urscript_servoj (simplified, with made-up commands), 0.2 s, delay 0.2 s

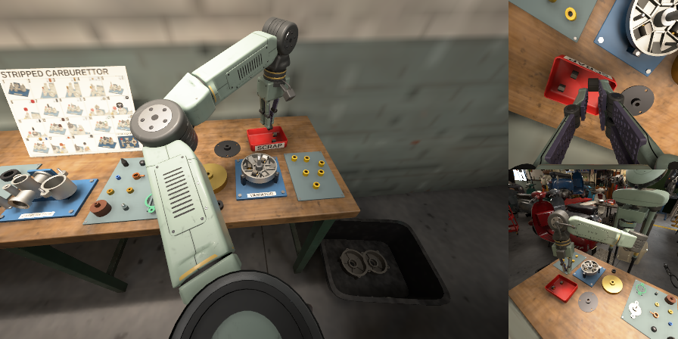R joints -28 105 77 77 82 106 98, 799 -108 135, 7 5 -100, -51 86 1, 14. Torso joints 552. Base. Head -5 46. Camera 236 -7 482, 69 -6 -72, -9 -100 0
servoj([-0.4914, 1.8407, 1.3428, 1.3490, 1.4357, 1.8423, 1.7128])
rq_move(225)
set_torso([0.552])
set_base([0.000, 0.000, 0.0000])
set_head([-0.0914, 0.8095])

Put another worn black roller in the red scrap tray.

servoj([-0.4172, 1.7708, 1.4379, 1.1582, 1.4425, 1.7702, 2.2677])
rq_move(232)
set_torso([0.554])
set_base([0.000, 0.000, 0.0001])
